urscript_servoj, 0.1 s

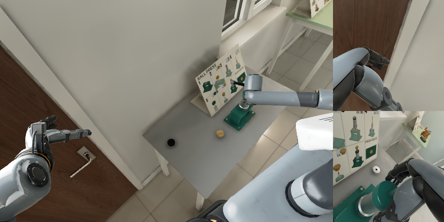R joints 6 74 -33 114 28 -84 109, 484 -453 234, -2 1 -100, 39 -92 -1, 73, tips 16 -1 123, 27 88 125, 6 88 124, -13 40 62. L joints 71 135 -61 115 -50 42 -127, 493 345 682, 41 -62 -66, -81 -59 5, 96, tips 17 13 122, 29 -106 123, 6 -107 125, -18 -107 121. Torso joints 873. Camera 109 230 1102, 52 -24 -82, -55 -83 -10
servoj([0.1052, 1.2917, -0.5722, 1.9971, 0.4914, -1.4746, 1.9020]) # right
rq_move(62) # right
set_thumb([0.016, -0.001, 0.123]) # right
set_index([0.027, 0.088, 0.125]) # right
set_middle([0.006, 0.088, 0.124]) # right
set_ring([-0.013, 0.040, 0.062]) # right
servoj([1.2361, 2.3541, -1.0563, 1.9989, -0.8698, 0.7306, -2.2204]) # left
rq_move(0) # left
set_thumb([0.017, 0.013, 0.122]) # left
set_index([0.029, -0.106, 0.123]) # left
set_middle([0.006, -0.107, 0.125]) # left
set_ring([-0.018, -0.107, 0.121]) # left
set_torso([0.873])

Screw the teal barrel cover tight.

servoj([-0.0490, 1.4718, -0.5275, 2.0528, 0.4680, -1.0534, 1.6368]) # right
rq_move(70) # right
set_thumb([0.017, 0.004, 0.123]) # right
set_index([0.027, 0.089, 0.124]) # right
set_middle([0.006, 0.089, 0.124]) # right
set_ring([-0.013, 0.040, 0.067]) # right
servoj([1.2344, 2.3519, -1.0527, 1.9961, -0.8717, 0.7326, -2.2181]) # left
set_index([0.029, -0.106, 0.124]) # left
set_torso([0.872])
